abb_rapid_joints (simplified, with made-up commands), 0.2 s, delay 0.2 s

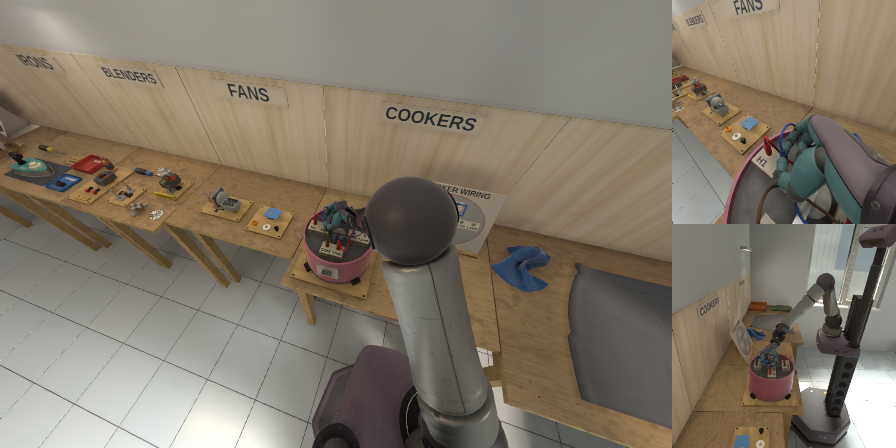R joints -55 40 -23 105 -63 -41 106, 427 447 187, -32 60 -73, 87 49 2, 1, tips 19 34 107, 19 55 109, 6 45 63, -10 43 56, -22 42 51. Torso joints 696. Base. Camera 9 189 795, 56 28 -78, 45 -89 0
MoveAbsJ [-55.2,40.4,-23.1,105.4,-63.4,-40.7,105.9], v10, fine, tool0;
g_MoveTo 1.0;
Set_thumb [18.6,33.9,106.9];
Set_index [18.7,55.2,108.9];
Set_middle [6.4,44.7,63.0];
Set_ring [-9.8,42.7,56.1];
Set_little [-22.1,42.3,50.9];
Set_torso [696.3];
Set_base [0.0,0.0,0.0];

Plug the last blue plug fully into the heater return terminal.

MoveAbsJ [-55.2,41.3,-22.9,106.0,-62.0,-41.2,104.3], v40, fine, tool0;
g_MoveTo 0.0;
Set_thumb [21.4,59.9,88.9];
Set_index [24.7,31.2,89.9];
Set_middle [6.4,44.7,63.1];
Set_ring [-10.1,42.0,55.7];
Set_little [-21.6,41.9,50.9];
Set_base [0.0,-0.1,0.0];
